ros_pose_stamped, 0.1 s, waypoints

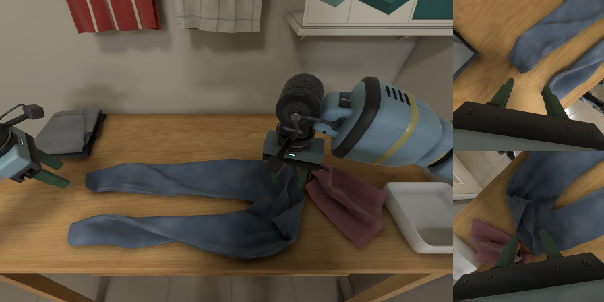R 499 -143 122, -1 -10 -99, 36 93 -10, 46. L 513 396 127, 23 -23 -95, -78 -63 -3, 59. Base. Head 0 45. Camera 192 0 521, 71 0 -71, 0 -100 0
right_pose: {position: {x: 0.4991, y: -0.1430, z: 0.1219}, orientation: {x: 0.184, y: 0.982, z: -0.050, w: 0.006}}
right_gripper: {position: 0.0464}
left_pose: {position: {x: 0.5126, y: 0.3960, z: 0.1268}, orientation: {x: 0.889, y: -0.427, z: 0.155, w: 0.056}}
left_gripper: {position: 0.0585}
base: {forward: 0.0000, left: 0.0000, turn_left: 0.000}
head: {pan: -0.001, tilt: 0.784}

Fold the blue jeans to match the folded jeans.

right_pose: {position: {x: 0.4815, y: -0.1042, z: 0.1120}, orientation: {x: 0.152, y: 0.979, z: -0.137, w: -0.012}}
left_pose: {position: {x: 0.5324, y: 0.4084, z: 0.1174}, orientation: {x: 0.799, y: -0.572, z: 0.174, w: 0.070}}
base: {forward: 0.0000, left: 0.0003, turn_left: 0.000}
head: {pan: -0.001, tilt: 0.770}
